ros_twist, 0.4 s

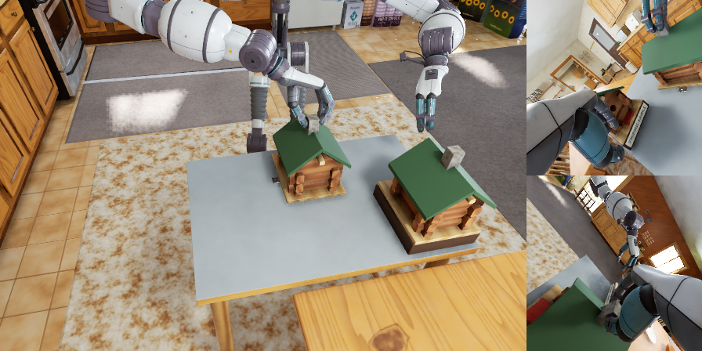R 613 84 223, 31 22 -92, -26 96 14, 26, tips 22 36 152, 30 82 154, 6 83 154. L 555 442 173, 31 14 -94, -89 38 -24, 36, tips 22 -30 153, 30 -86 154, 5 -86 154. Base. Camera 1473 -38 823, -72 -2 -69, -2 100 0

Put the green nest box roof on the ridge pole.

right_twist: {linear: {x: 0.011, y: 0.001, z: -0.018}, angular: {x: -0.03, y: 0.11, z: 0.02}}
right_gripper: {position: 0.011}
right_thumb: {thumb_x: 0.000, thumb_y: 0.000, thumb_z: 0.000}
right_index: {index_x: 0.000, index_y: 0.000, index_z: 0.000}
right_middle: {middle_x: 0.000, middle_y: 0.000, middle_z: 0.000}
left_twist: {linear: {x: 0.000, y: 0.000, z: 0.000}, angular: {x: 0.00, y: 0.00, z: 0.00}}
left_gripper: {position: 0.036}
left_thumb: {thumb_x: 0.000, thumb_y: 0.000, thumb_z: 0.000}
left_index: {index_x: 0.000, index_y: 0.000, index_z: 0.000}
left_middle: {middle_x: 0.000, middle_y: 0.000, middle_z: 0.000}
cmd_vel: {linear: {x: 0.000, y: 0.000}, angular: {z: 0.000}}
